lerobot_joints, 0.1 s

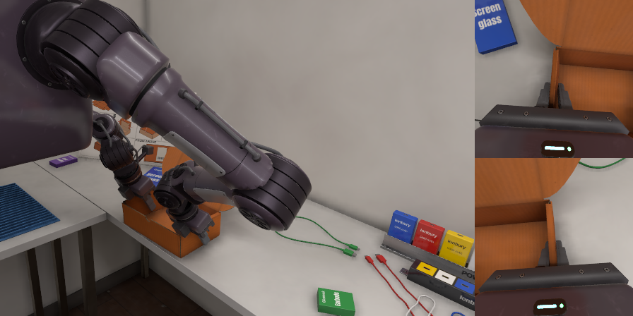R joints 40 44 -89 108 -21 -63 108, 420 -105 820, 52 0 -86, 1 -100 1, 9. L joints 43 44 -88 110 -35 -62 121, 419 112 831, 49 1 -87, 2 -100 0, 15. Torso joints 819. Base. Camera -207 -679 1387, 74 57 -37, 63 -77 8
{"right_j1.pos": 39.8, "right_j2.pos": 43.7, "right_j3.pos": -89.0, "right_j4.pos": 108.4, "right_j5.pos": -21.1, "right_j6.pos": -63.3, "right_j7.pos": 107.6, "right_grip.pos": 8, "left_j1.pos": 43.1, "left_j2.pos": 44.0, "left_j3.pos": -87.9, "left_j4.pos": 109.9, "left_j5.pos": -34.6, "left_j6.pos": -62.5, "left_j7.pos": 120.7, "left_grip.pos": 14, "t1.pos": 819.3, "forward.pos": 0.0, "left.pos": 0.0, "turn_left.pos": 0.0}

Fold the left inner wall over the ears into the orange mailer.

{"right_j1.pos": 42.3, "right_j2.pos": 43.3, "right_j3.pos": -94.0, "right_j4.pos": 108.1, "right_j5.pos": -14.6, "right_j6.pos": -63.8, "right_j7.pos": 105.4, "right_grip.pos": 0, "left_j1.pos": 43.2, "left_j2.pos": 44.7, "left_j3.pos": -88.1, "left_j4.pos": 110.2, "left_j5.pos": -34.3, "left_j6.pos": -62.1, "left_j7.pos": 120.4, "left_grip.pos": 7, "t1.pos": 818.6, "forward.pos": 0.0, "left.pos": -0.1, "turn_left.pos": 0.0}
